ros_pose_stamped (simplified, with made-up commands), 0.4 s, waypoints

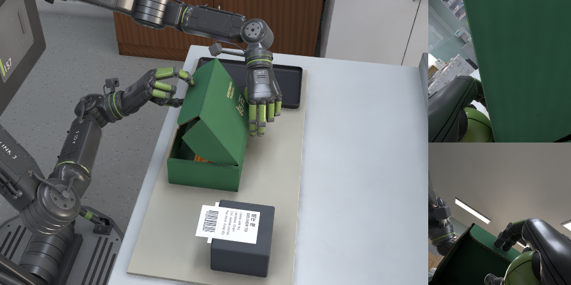R 467 27 152, 96 12 -25, 24 4 97, 43, tips 15 23 124, 24 78 124, 6 82 125, -10 41 64, -22 40 58. L 627 39 58, 8 -33 -94, -21 92 -34, 13, tips 15 -33 124, 24 -60 125, 6 -61 125, -10 -40 66, -22 -39 59. Base. Camera 676 -918 925, -11 71 -69, 99 16 1
right_pose: {position: {x: 0.4665, y: 0.0269, z: 0.1518}, orientation: {x: 0.520, y: 0.594, z: 0.460, w: 0.407}}
right_gripper: {position: 0.0427}
right_thumb: {thumb_x: 0.0150, thumb_y: 0.0225, thumb_z: 0.1241}
right_index: {index_x: 0.0238, index_y: 0.0781, index_z: 0.1235}
right_middle: {middle_x: 0.0058, middle_y: 0.0824, middle_z: 0.1249}
right_ring: {ring_x: -0.0103, ring_y: 0.0410, ring_z: 0.0644}
right_little: {little_x: -0.0220, little_y: 0.0397, little_z: 0.0577}
left_pose: {position: {x: 0.6271, y: 0.0391, z: 0.0580}, orientation: {x: -0.108, y: 0.979, z: -0.169, w: 0.020}}
left_gripper: {position: 0.0130}
left_thumb: {thumb_x: 0.0148, thumb_y: -0.0326, thumb_z: 0.1244}
left_index: {index_x: 0.0236, index_y: -0.0605, index_z: 0.1252}
left_middle: {middle_x: 0.0062, middle_y: -0.0608, middle_z: 0.1255}
left_ring: {ring_x: -0.0100, ring_y: -0.0404, ring_z: 0.0660}
left_little: {little_x: -0.0216, little_y: -0.0391, little_z: 0.0595}
base: {forward: 0.0000, left: 0.0000, turn_left: 0.000}

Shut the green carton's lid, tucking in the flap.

right_pose: {position: {x: 0.4614, y: 0.0260, z: 0.1401}, orientation: {x: 0.570, y: 0.652, z: 0.375, w: 0.331}}
right_gripper: {position: 0.0328}
right_thumb: {thumb_x: 0.0146, thumb_y: 0.0218, thumb_z: 0.1241}
right_index: {index_x: 0.0239, index_y: 0.0715, index_z: 0.1256}
right_middle: {middle_x: 0.0065, middle_y: 0.0688, middle_z: 0.1240}
right_ring: {ring_x: -0.0103, ring_y: 0.0398, ring_z: 0.0657}
right_little: {little_x: -0.0210, little_y: 0.0396, little_z: 0.0589}
left_pose: {position: {x: 0.6271, y: 0.0393, z: 0.0578}, orientation: {x: -0.109, y: 0.979, z: -0.170, w: 0.020}}
left_gripper: {position: 0.0134}
left_thumb: {thumb_x: 0.0150, thumb_y: -0.0323, thumb_z: 0.1244}
left_index: {index_x: 0.0235, index_y: -0.0606, index_z: 0.1253}
left_middle: {middle_x: 0.0062, middle_y: -0.0608, middle_z: 0.1252}
left_ring: {ring_x: -0.0100, ring_y: -0.0406, ring_z: 0.0660}
left_little: {little_x: -0.0211, little_y: -0.0392, little_z: 0.0591}
